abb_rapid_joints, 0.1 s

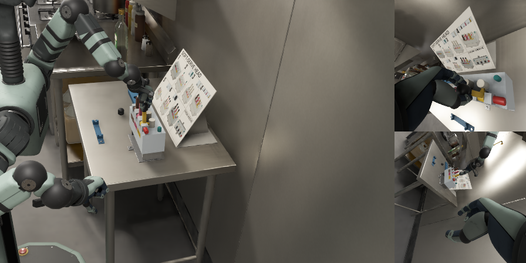R joints 129 104 90 112 83 -43 -138, 340 -384 1118, 34 17 -93, 30 91 28, 28, tips 13 11 104, 13 67 106, 5 37 62, -8 34 55. L joints 153 -6 31 113 54 -29 59, 466 173 1084, -1 1 -100, -47 -88 0, 21, tips 13 -22 104, 20 -54 105, 5 -56 105, -8 -34 50. Torso joints 764. Base. Camera 434 -1265 1954, 14 82 -56, 99 -10 10
T_ROB_R: MoveAbsJ [128.9,104.3,90.4,112.2,83.4,-42.5,-138.5], vmax, fine, tool0;
T_ROB_R: g_MoveTo 28.1;
T_ROB_R: Set_thumb [12.5,11.3,104.4];
T_ROB_R: Set_index [12.7,67.4,105.7];
T_ROB_R: Set_middle [4.8,36.7,62.1];
T_ROB_R: Set_ring [-8.3,33.7,55.3];
T_ROB_L: MoveAbsJ [153.4,-6.3,30.6,112.5,54.4,-29.0,58.7], vmax, fine, tool0;
T_ROB_L: g_MoveTo 21.2;
T_ROB_L: Set_thumb [13.5,-21.7,104.2];
T_ROB_L: Set_index [20.1,-54.5,105.2];
T_ROB_L: Set_middle [5.3,-56.5,105.2];
T_ROB_L: Set_ring [-8.2,-33.9,50.1];
Set_torso [763.7];
Set_base [0.0,0.0,0.0];

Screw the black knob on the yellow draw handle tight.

T_ROB_R: MoveAbsJ [128.8,104.2,90.3,112.1,83.2,-42.4,-138.5], vmax, fine, tool0;
T_ROB_R: g_MoveTo 28.8;
T_ROB_R: Set_thumb [12.5,10.9,104.4];
T_ROB_R: Set_index [12.7,66.7,105.3];
T_ROB_R: Set_middle [4.8,37.1,61.5];
T_ROB_R: Set_ring [-8.3,33.9,55.1];
T_ROB_L: MoveAbsJ [158.0,3.0,30.0,123.3,45.7,-10.8,39.1], vmax, fine, tool0;
T_ROB_L: g_MoveTo 6.8;
T_ROB_L: Set_thumb [12.5,-26.7,103.2];
T_ROB_L: Set_index [20.1,-51.5,104.2];
T_ROB_L: Set_middle [5.3,-53.5,104.1];
T_ROB_L: Set_ring [-8.2,-34.9,48.1];
Set_base [0.0,0.2,0.0];
